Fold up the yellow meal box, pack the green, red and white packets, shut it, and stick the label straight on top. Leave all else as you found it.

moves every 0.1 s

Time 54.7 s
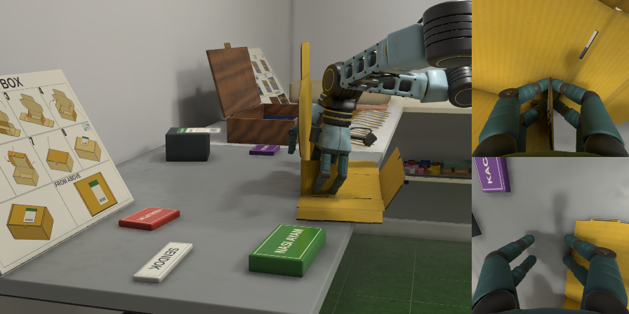C512 R545581657458590509588543481043t518469631i519528631m481528631r481469631e644536651 L546583573484599498516501401000t518507628i519493627m481495627r481509628e587505509

R523503495500507500500m500506501
R522503495500507500500i500506501m500507501
R519503496499506499500i500507501m500508501
R512503497
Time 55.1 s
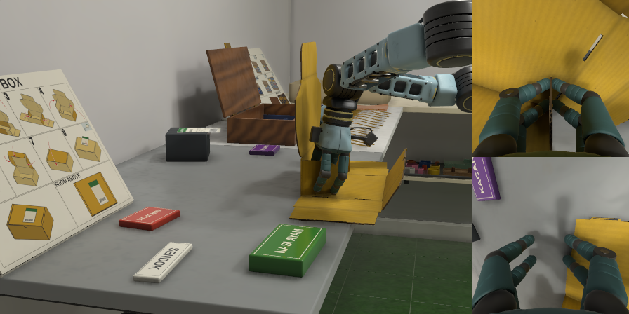C512 R552581656458590512587543475043t518469631i519529631m481528631r481469631e650540654 L546583573484599498516501401000t518508628i519494627m481495627r481509628e587505509

R505497498i500508500m500509500 L500507499t501491496m500514492r500488494
R499486499 L500509499
R505477498499500499500t500489500i500520499m500521499r500489500 L500512499
R519472494497499497500t500477500i500526499m500527499r500477501 L501514499
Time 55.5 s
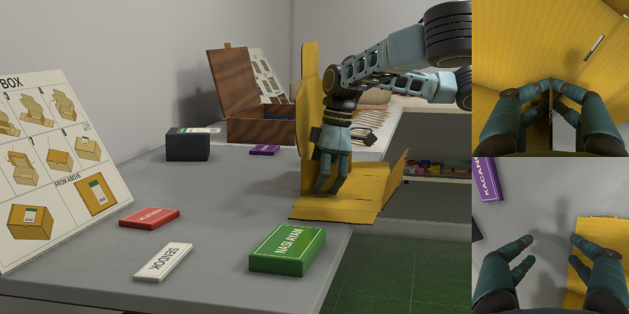C512 R553576655459591512587542474061t518463631i519541631m481541631r481465631e650539655 L546583573484599498515501401000t518508627i519494627m481495627r481508627e587505509

R534478492494499494500i500519500m500519500r500478500 L501515500r500487493
R543489492490498490500i500509500m500509500 L501515500
R546499493486497486500
R547504493484497484500m500499500
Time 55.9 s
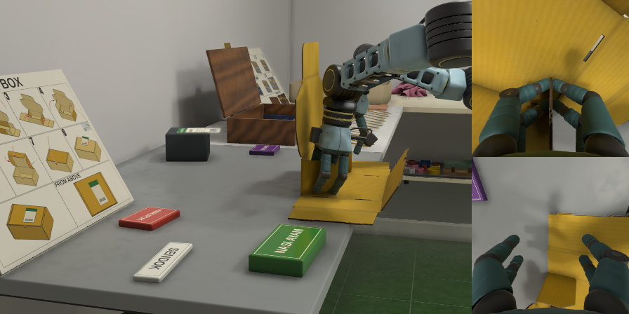C512 R567573653469595501591530472092t518446631i519555631m481555631r481446631e656540660 L546583573484599498515501401000t518508627i519494627m481495627r481508627e588506509

R548506493484497484500t500499500e519506508
R549506492484497484500e522508507
R551507490485497487500
R555508487486498489500
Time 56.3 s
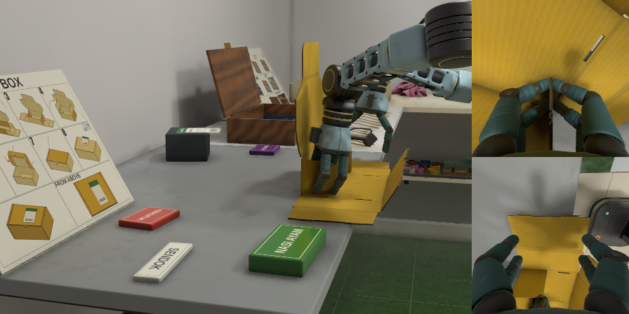C512 R584574650484597484595511471093t518445631i519555631m481554631r481446631e664542663 L546583573484599498515501401000t518508627i519494627m481495627r481508627e588506509

R558509484488498492500
R560509481488499494500
R547508476491499496500
R524506467e516510495
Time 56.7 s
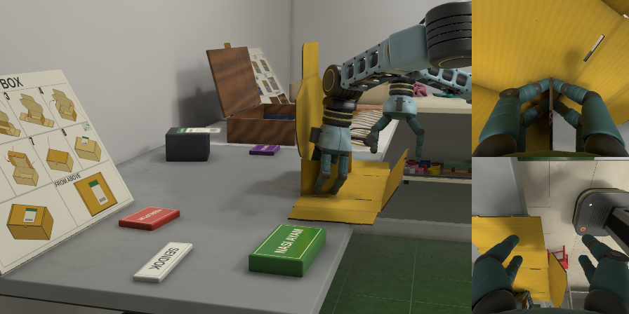C512 R602577643489596473596503471093t518445631i519555631m481554631r481446631e679545666 L546583573484599498515500401000t518508627i519494627m481495627r481508627e588506509

R504503468
R495501477498500498500
hold
R498501496
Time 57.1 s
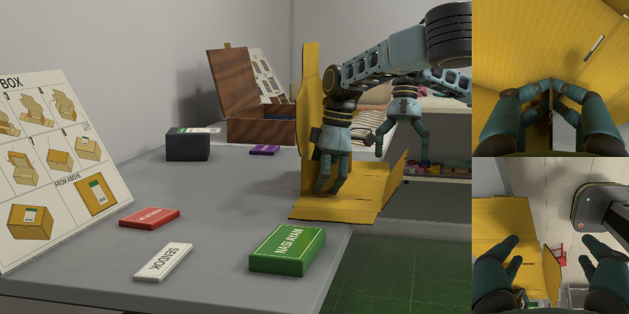C512 R602577636490595471596501471093t518445631i519555631m481554631r481446631e679547664 L546583573484599498515501401000t518508627i519494627m481495627r481508627e588506509

hold
hold
hold
R492496477506499498500t500504500i500495500m500494500r500506500e482494500
R485493453511499496500t500510500i500489500e462488498
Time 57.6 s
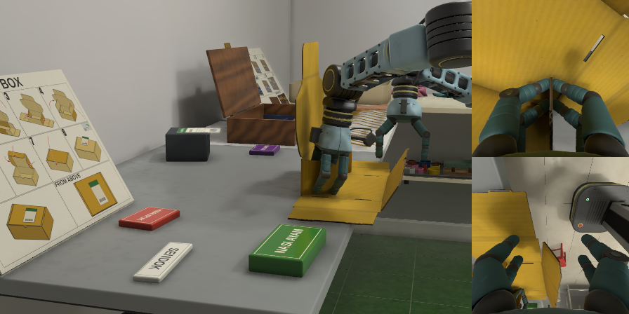C512 R602577635491595472596500471092t518446631i519554631m481554631r481447631e678547664 L546583573484599498515500401000t518508627i519494627m481495627r481508627e588506509

R479490435516500495500t500510500i500495500e443483492
R477490430517500495500t500504500i500495500m500494500r500506500e433479485
R476491430516500495500m500498500r500502500e430475477
R473493434515500496500t500504500i500491501m500492501r500508501e430469471
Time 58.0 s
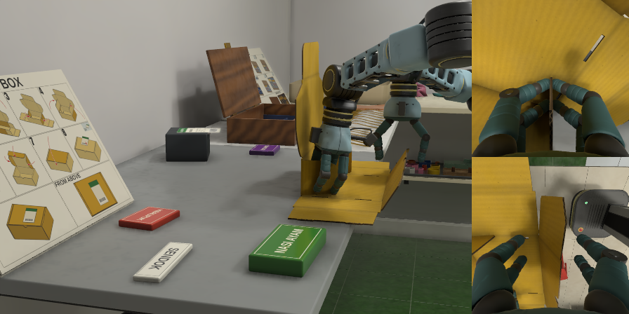C512 R594574610498600492596500472076t518454631i519546631m481547631r481453631e657541659 L546583573484599498515501401000t518508627i519494627m481495627r481508627e588506509

R462494450511500497500t500504500i500495500m500495500r500505500e437464469
R451494469507500499500i500494500m500493500r500507500e448467468
R450493488t500510500i500485499m500484499r500516499e463473474
R455493500501500500500t500502500i500497500m500496500r500504500
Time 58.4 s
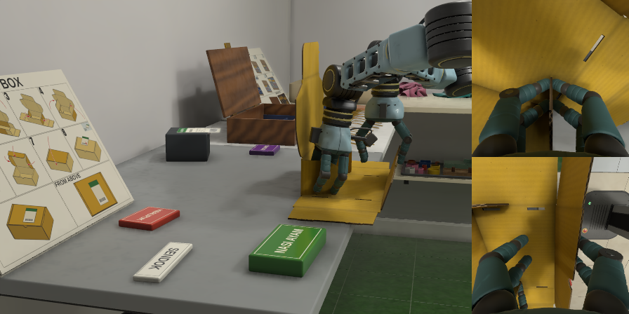C512 R580572600500600500596500472058t518462631i519536631m481536631r481465631e639531649 L546583573484599498515501401000t518508627i519494627m481495627r481508627e588506509

R461497507t500507499i500490499m500490499r500509499
R464502510t500497500i500505500m500505500r500494500
R468508510i500505500m500505500
R472511508i500507500m500507500
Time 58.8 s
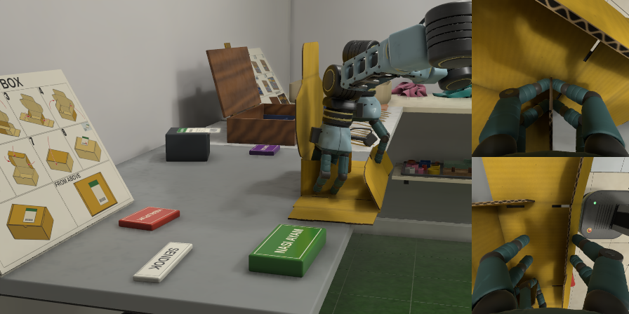C512 R569572603501600500596499472064t518461631i519541631m481541631r481462631e633526643 L546583573484599498515501401000t518508627i519494627m481495627r481508627e588506509

R479512506
R484512505
Ri500498500
Ri500497500m500497500
